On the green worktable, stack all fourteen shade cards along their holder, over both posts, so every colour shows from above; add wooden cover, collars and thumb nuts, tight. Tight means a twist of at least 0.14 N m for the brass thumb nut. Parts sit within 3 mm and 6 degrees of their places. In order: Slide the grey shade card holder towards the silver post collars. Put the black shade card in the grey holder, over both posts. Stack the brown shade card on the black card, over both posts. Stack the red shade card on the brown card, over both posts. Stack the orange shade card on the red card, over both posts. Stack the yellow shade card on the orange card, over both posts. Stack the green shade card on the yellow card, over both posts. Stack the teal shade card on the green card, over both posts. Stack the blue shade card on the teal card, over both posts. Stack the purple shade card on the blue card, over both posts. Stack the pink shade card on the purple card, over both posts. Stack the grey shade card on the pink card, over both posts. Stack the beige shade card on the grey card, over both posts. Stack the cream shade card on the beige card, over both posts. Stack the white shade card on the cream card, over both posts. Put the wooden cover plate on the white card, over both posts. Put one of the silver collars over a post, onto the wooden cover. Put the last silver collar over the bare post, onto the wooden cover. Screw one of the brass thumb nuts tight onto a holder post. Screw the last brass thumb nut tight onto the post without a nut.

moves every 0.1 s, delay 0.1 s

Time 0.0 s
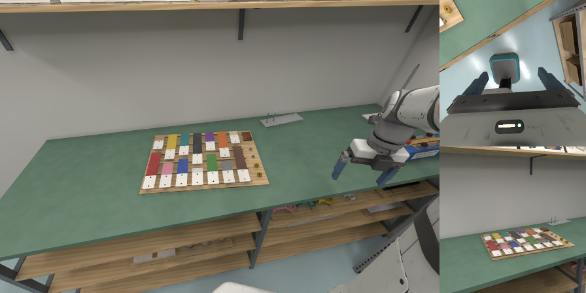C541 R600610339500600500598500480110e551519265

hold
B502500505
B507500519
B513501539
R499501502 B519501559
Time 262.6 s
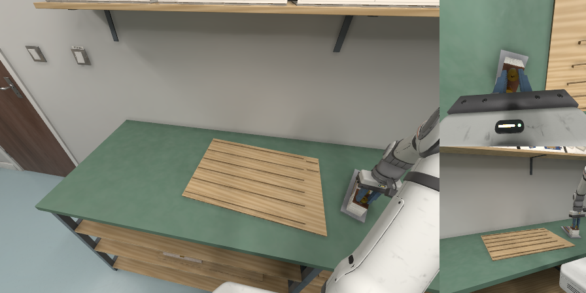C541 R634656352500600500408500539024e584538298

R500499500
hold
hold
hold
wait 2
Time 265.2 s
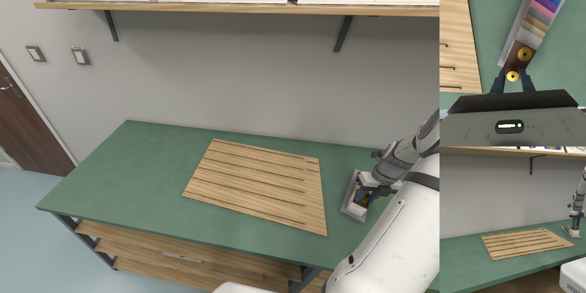C541 R634656352500600500600500496033e584538298

R500500500500444500500
R500500500500444499500
R500499500500443499500
R500499500500443500500
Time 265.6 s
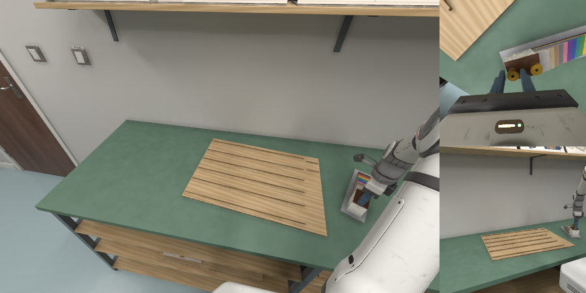C541 R634656352500600500570500572033e584538298

R500500500500444500500
R500501500501446500500
R500500500501454500500
R500499500500465500500
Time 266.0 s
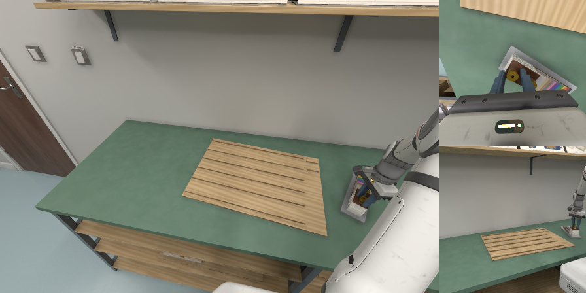C541 R634656352500600500496500600033e584538298

R500499500500481500500
R500500500500493500500
hold
hold
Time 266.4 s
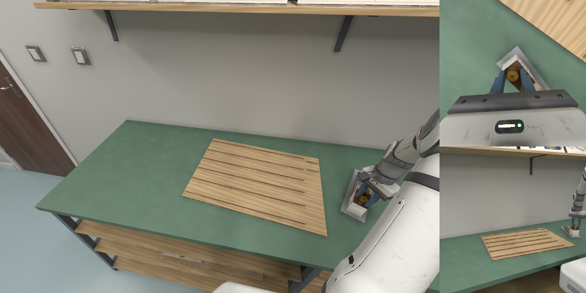C541 R634656352500600500472500596033e584538298

R500500500500501500479
hold
hold
hold
R500500500500502500500
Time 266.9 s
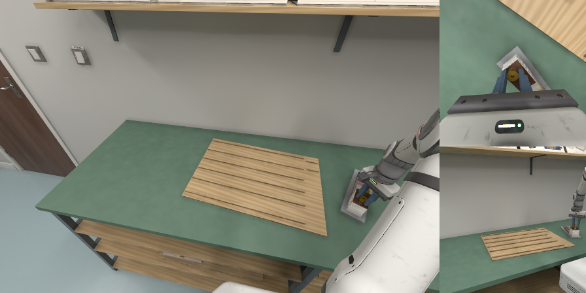C541 R634656352500600500472500596024e584538298

R500500500500512500500
R500500500500524500500
R500500500500537500500
R500500500500547500500
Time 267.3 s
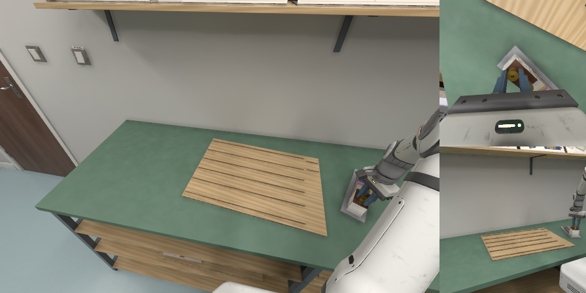C541 R634656352500600500490500599024e584538298

R500500500500551500500
R500500500500552500500
R500500500500552501500
R500499500500552501500
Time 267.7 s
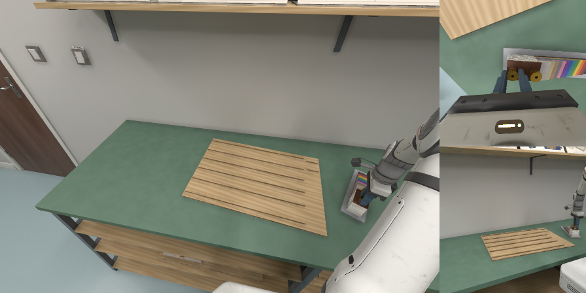C541 R634656352500600500559500581024e584538298

R500499500500552500500
R500499500500552500500
R500499500500552501500
R500499500500552501500
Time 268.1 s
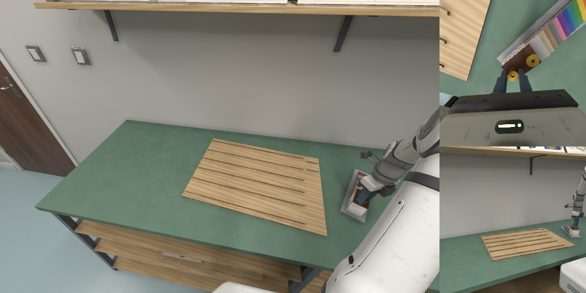C541 R634656352500600500599499517024e584538298

R500499500500552501500
R500499500500552501500
R500499500500552501500
R500499500500552501500
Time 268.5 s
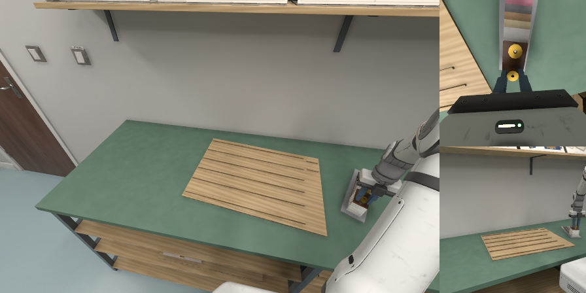C541 R634656352500600500583500444024e584538298

R500499500500552500500
R500499500500552500500
R500499500500552500500
R500499500500552500500
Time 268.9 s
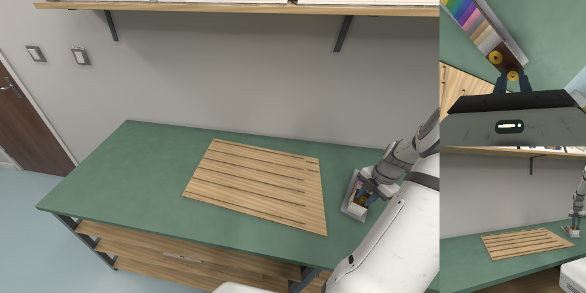C541 R634656352500600500520500402024e584538298

R500499500501552500500
R500499500501552500500
R500499500500552501500
R500499500500551501500
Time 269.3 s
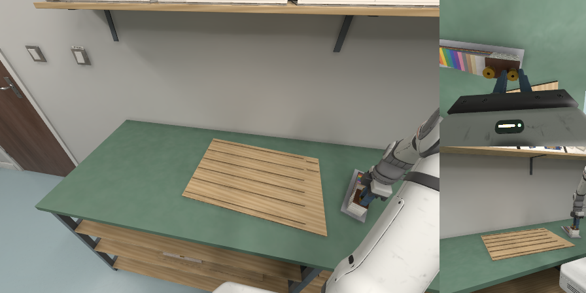C541 R634656352500600500446500416024e584538298

R500499500500541500500
R500499500500530500500
R500499500500524500500
R500499500500523500500
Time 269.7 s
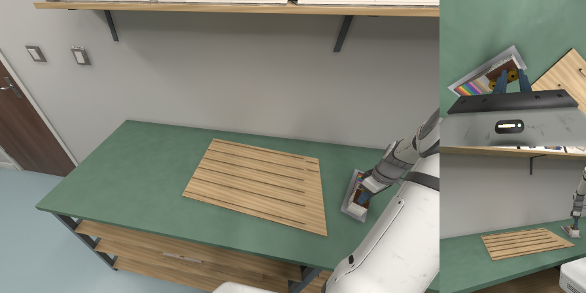C541 R634656352500600500407500462024e584538298

R500499500500524500500
R500499500500523500500
R500499500500517500500
R500499500500511500500
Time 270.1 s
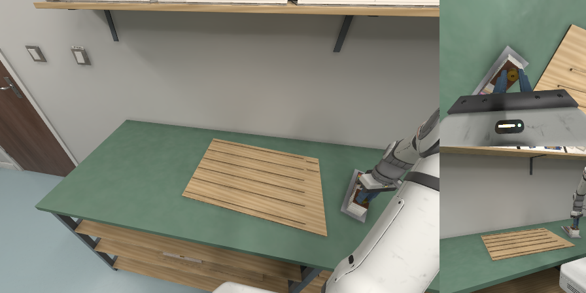C541 R634656352500600500400500495024e584538298

R500499500500509500500
R500499500500508500500
R500499499500507500500
R500499499500508500500
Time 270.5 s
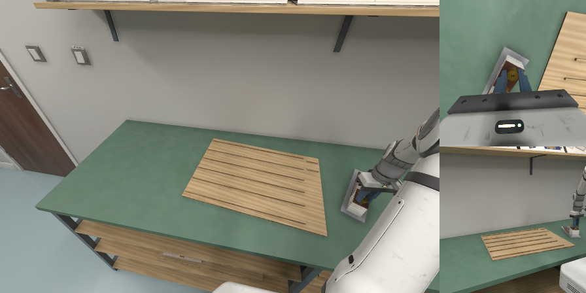C541 R634656352500600500401500511023e584538298

R500499499500514500500
R500499500500520500500
R500499500500523500500
R500499500500522500500
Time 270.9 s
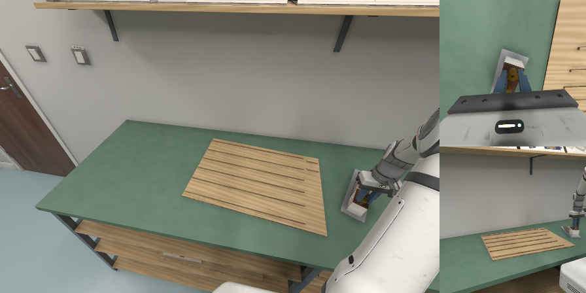C541 R634656352500600500405500530022e584538298

R500500500500500500500
hold
hold
hold
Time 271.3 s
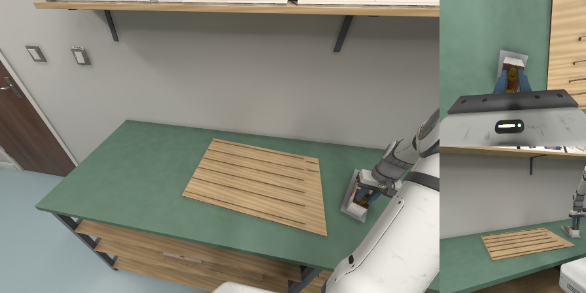C541 R634656352500600500408500538022e584538298

hold
R500500500500500500515
R500500500500500500512
hold
hold
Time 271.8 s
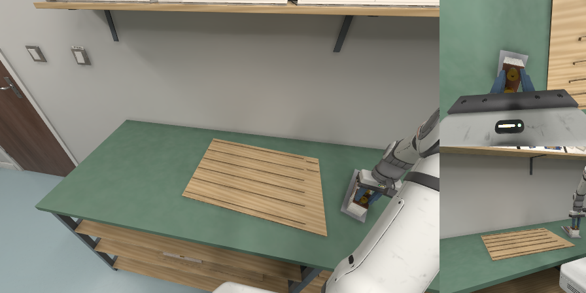C541 R634656352500600500408500538035e584538298

hold
hold
R500493499
R500485499
R500472499500499500500
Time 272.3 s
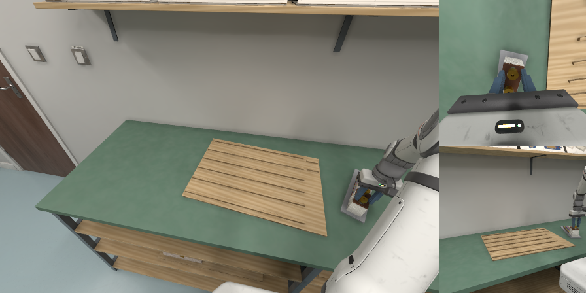C541 R634654352500600500407500538034e584538298

R502462497500498500500
R508458489500497500500
R515459479500495500500
R521465471500495500500
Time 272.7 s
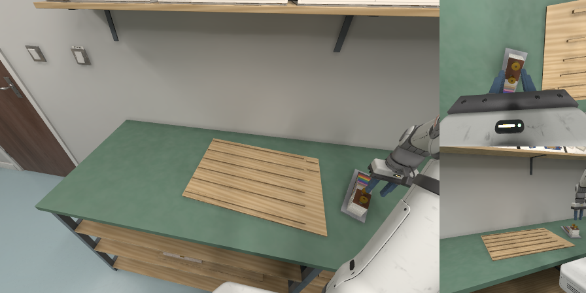C541 R637638348500600500406500535034e580533292

R525472466500495500500
R526478466500496500500
R523482469499497500500
R517486478499498500500
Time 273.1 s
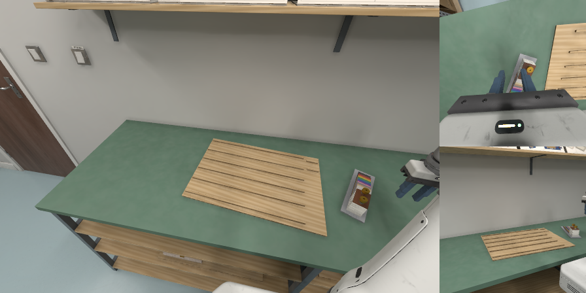C541 R647627334500600501404500528034e579529283

R511491486500498500500
R505496493
hold
hold
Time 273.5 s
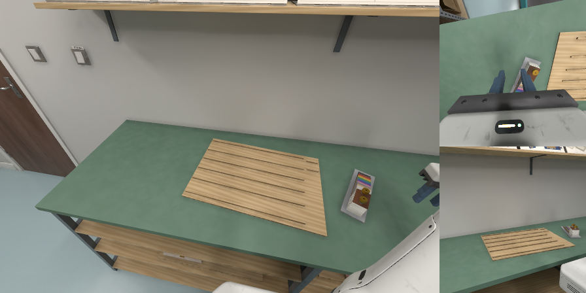C541 R651623329500600501403500526034e580529279

hold
hold
hold
hold
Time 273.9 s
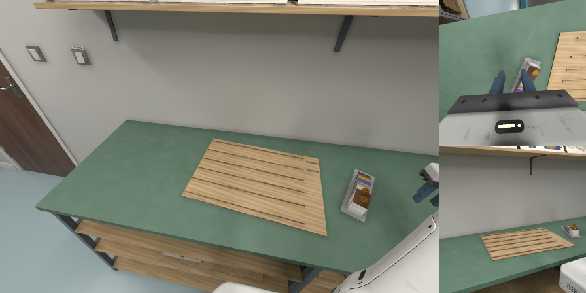C541 R651623329500600500403500526034e580529279

hold
hold
hold
hold
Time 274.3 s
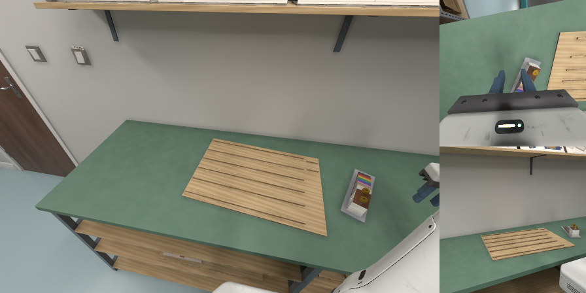C541 R651623329500600500403500526034e580529279

done
